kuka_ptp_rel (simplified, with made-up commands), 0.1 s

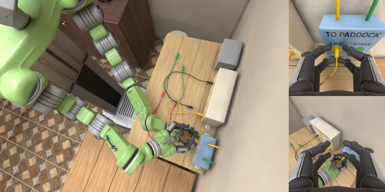R joints 13 5 63 67 84 -119 94, 642 -147 1151, 58 58 -58, 71 -71 0, 31, tips 18 -24 147, 18 24 146, -18 24 146, -18 -24 146. L joints -42 19 33 40 -32 -60 164, 687 -149 915, 87 0 -50, -1 -100 -1, 26, tips 18 21 146, 18 -21 146, -18 -9 142, -18 9 142. Torso joints 712. Base. Camera 629 -198 1847, -28 20 -94, 92 34 -20

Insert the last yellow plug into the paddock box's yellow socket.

R: GRIP(32.1)
L: GRIP(29.4)
L: SET_thumb({thumb_x 0.0, thumb_y 2.9, thumb_z -0.1})
L: SET_index({index_x 0.0, index_y -2.9, index_z 0.1})
L: SET_middle({middle_x 0.0, middle_y -34.3, middle_z 13.8})
L: SET_ring({ring_x 0.0, ring_y 33.7, ring_z 14.0})
